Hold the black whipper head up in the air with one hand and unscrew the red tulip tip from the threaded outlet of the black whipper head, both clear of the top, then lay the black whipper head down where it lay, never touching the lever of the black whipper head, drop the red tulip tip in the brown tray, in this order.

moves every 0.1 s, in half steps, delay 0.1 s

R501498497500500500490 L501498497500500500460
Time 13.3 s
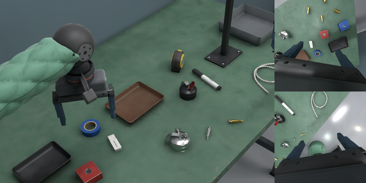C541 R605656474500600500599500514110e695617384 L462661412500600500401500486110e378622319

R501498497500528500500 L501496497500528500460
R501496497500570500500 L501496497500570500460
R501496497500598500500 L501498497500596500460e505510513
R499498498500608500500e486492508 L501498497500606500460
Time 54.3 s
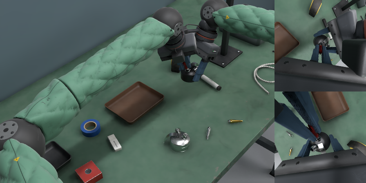C541 R532693490464590476444500583059e639631409 L530681487529591529594467508011e430645376

L500498500470404469500
L499496498470404469500
L499496498471406471500e516514508
L499496498471406471500
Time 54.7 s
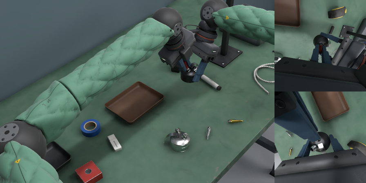C541 R532693490464590476444500583059e638631409 L530681487529591530555459572011e430646376

L501496497468404470500e516508508
L501498497468404470500
L499496498470404469500
L499496498471406471500
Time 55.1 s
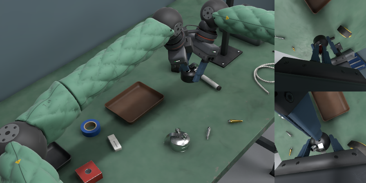C541 R532693490463590476444500583059e639631409 L530681487529591530485474595011e430647376

L499498498468404470500e516512508
L501496497468404470500
L499496498470404469500
L499496498470404469500e516518508
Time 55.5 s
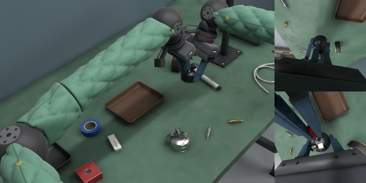C541 R532693490463590476444500583059e639631409 L530681487529591529423505563011e431649376

L499498498470406469500
L499498498471406471500e516514508
L499498498469406472500
L501496497470406469500e516516508
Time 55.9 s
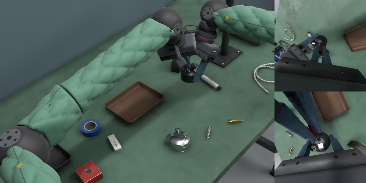C541 R532693490464590476444500583059e639631409 L530681487529591529405532495011e431650377

L501496497470406469500
L500496496470404469500e513516505
L500496496470404469500
L499494498470406469500
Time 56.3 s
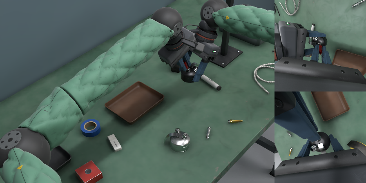C541 R532693490464590476444500583059e639631409 L530681487529591530442542430011e431652376

L499496498470408469500e516514508
L499496498470406469500
L498494496470406469500
L500494496471410471500e516516507
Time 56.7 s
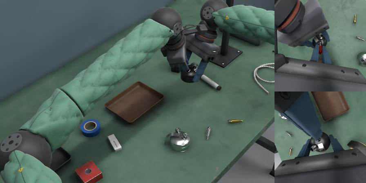C541 R532693490464590476444500583059e638631409 L530681487530591530511528405011e431655376

L501496497482442482500
hold
hold
L499496498500500500500
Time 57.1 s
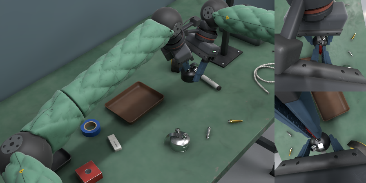C541 R533693490464590476444500583059e639631409 L530681487530591530536518409011e432655376

L499494498
L498490494
L497482493
L494472490
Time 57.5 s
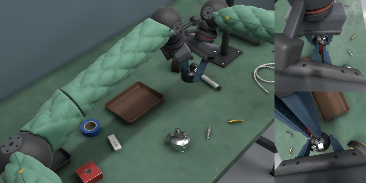C541 R532693490464590476444500583059e639631409 L529679487530591530537518409011e431654376

L488466486
R501500497500492500500 L473462470
R500504496500484500500 L458464457
R498508494500476500500 L458476457
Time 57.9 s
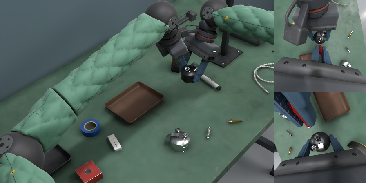C541 R532694490465590473439500579059e637632409 L524672481529591530537519409011e425652373

R498510496500468500500 L469490467
R499512498500466500500 L487498484
R501512497502466499500 L498498494
R503510497502466499500
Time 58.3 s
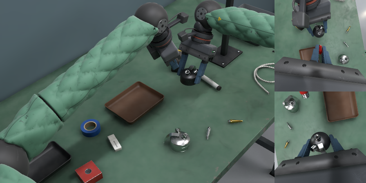C541 R532697490472590466422500562059e630635410 L520672477530591530537518409011e421653370

R502510495500464500500
R503510497500466500500
R503512497500466500500
R503512497500464500500
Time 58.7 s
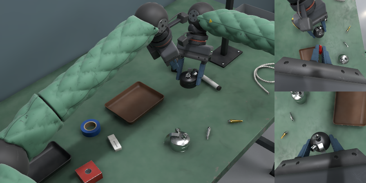C541 R533700490482590460408500540059e621637411 L520671477530591530537518409011e420653370

R501512497500464500500
R504510498502466499500
R503512497502466499500 L501496497
R505512496500466500500
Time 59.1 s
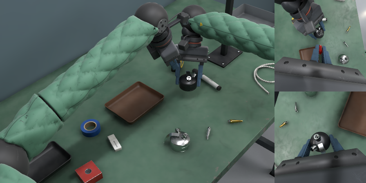C541 R533703490493590457401500514059e613639411 L519671477530591530537518409011e420653370

R503514497500466500500
R504518498500466500500 Le512502508
R503524497500466500500
R505528496500478500500
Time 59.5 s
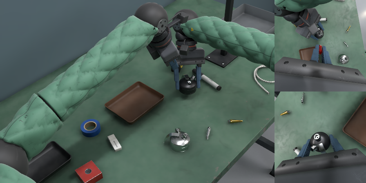C541 R533708490504590456401499489059e605642411 L519671477530591530537518409011e420652370

R504528498502492499500
R504520498502498499500
R503512497 L504496498
hold
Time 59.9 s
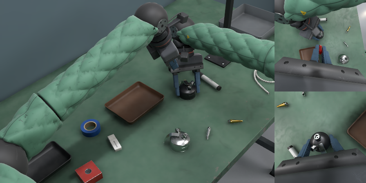C541 R533713490507590457401500485059e604644411 L519671477530591530537518409011e420652370

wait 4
R505500496 L504498498
hold
hold
R505500496
hold
R503496497
hold
hold
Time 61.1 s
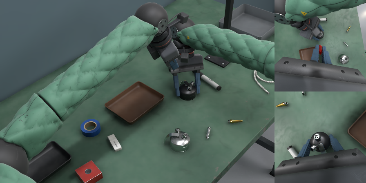C541 R533713490506590457401500485059e603644411 L520672477530591530537518409011e420652370

hold
R504498494500500500536
L503496497
hold
hold
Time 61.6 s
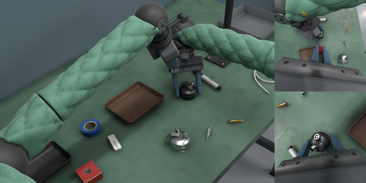C541 R533713490506590456401500485087e604644411 L520671477530591530537518409011e420652370

R503496497
hold
hold
R502480499
R504458505
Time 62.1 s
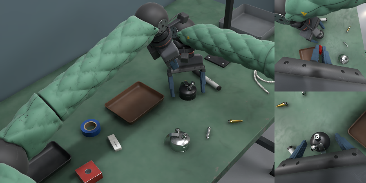C541 R533712490507590456401500485095e603644411 L520672477530591530537518409011e420652370

R503432507
R502416510 L501496497
R501406508 L491502499502506504500
R502406504 L476512504504512505500
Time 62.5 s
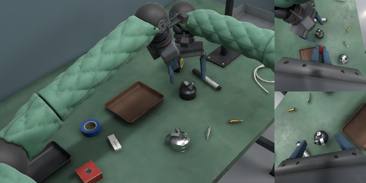C541 R533696493506590457401500485095e600636410 L519672477529591530535519408011e420652370

R502422499 L457524507507522506500
R503444497 L443532508510530509500
R504472494 L437536509511532511500
L432540508512532513500e480520482
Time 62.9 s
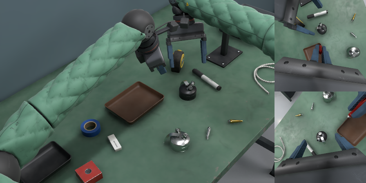C541 R532684494506590457401500485095e599630409 L507679479530591530515526405011e415656365

L433544510512532513500e479518481
L437548509511532511500
L448568506507524508500
R505496496 L462584503504512505500
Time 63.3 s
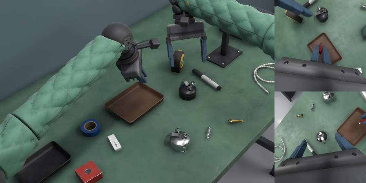C541 R533684494506590457401500485095e599630409 L493691481530591530492534406011e409660360

L475586502
L484572502
L491552499e510526503
L495534498
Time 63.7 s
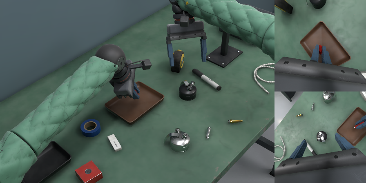C541 R532684494507590456401500485095e598630409 L489707482529591530490534407011e407667357

L497516499
hold
R504498494
hold
L501496497500500500529
hold
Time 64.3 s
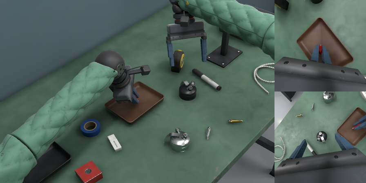C541 R533683494507590456401500485095e599630409 L488710482529591530490534407011e407668356

hold
hold
hold
L501482497
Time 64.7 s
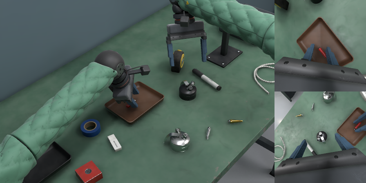C541 R533683494507590456401500485095e599630409 L488710482529591530490534407040e407668356

L500464496
L498440494
L497422493
L496412491e505466511
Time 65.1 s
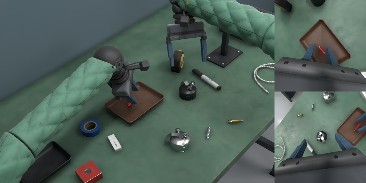C541 R533683494507590456401500485095e599630409 L487701481529591530490534407040e406664356

L496412491
L497428493
L498446494
L498470496
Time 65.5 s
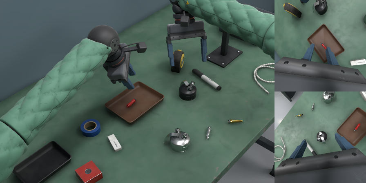C541 R533683494506590457401500485095e599630409 L486685480529591530490534407040e405657357

L501486497
hold
hold
hold
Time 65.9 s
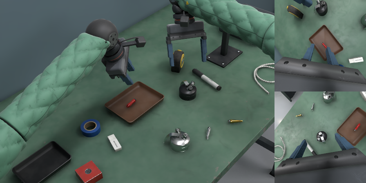C541 R532683494507590456401500485095e598630409 L486683480529591530490534407040e405657357

hold
hold
hold
hold
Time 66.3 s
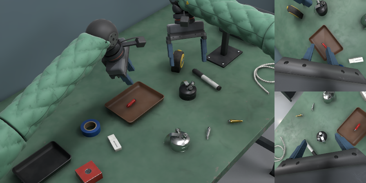C541 R533683494507590456401500485095e599630409 L486683480529591530490534407040e405657357

hold
hold
hold
hold
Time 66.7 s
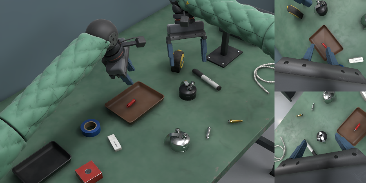C541 R533683494507590456401500485095e599630409 L486683480529591530490534407040e405657357

done
